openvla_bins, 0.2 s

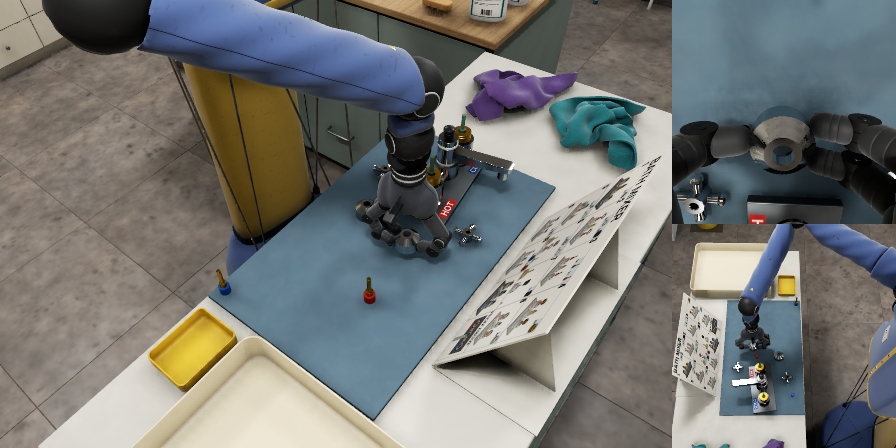R 136 36 1087, 7 66 74, -84 -36 40, 41, tips 0 -35 159, 15 28 160, -15 29 160. Camera 885, -7 -67 -74

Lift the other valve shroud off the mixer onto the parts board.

125 140 131 128 128 128 45 128 127 128 128 128 128 128 128 128
